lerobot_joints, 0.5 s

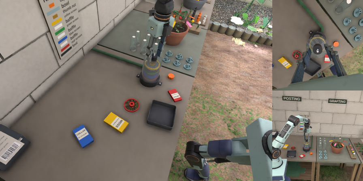R joints 44 44 19 74 -14 65 10, 530 -326 183, 0 0 -100, -56 -83 0, 55. Torso joints 313. Base. Camera 468 301 666, 13 -62 -78, -95 -30 8
{"j1.pos": 44.4, "j2.pos": 44.2, "j3.pos": 19.0, "j4.pos": 73.6, "j5.pos": -14.4, "j6.pos": 64.9, "j7.pos": 9.6, "grip.pos": 40, "t1.pos": 313.2, "forward.pos": 0.0, "left.pos": 0.0, "turn_left.pos": 0.0}

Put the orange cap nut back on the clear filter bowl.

{"j1.pos": 49.6, "j2.pos": 39.6, "j3.pos": 22.2, "j4.pos": 75.1, "j5.pos": -15.0, "j6.pos": 68.4, "j7.pos": -7.2, "grip.pos": 40, "t1.pos": 313.1, "forward.pos": -0.1, "left.pos": 0.1, "turn_left.pos": 0.0}
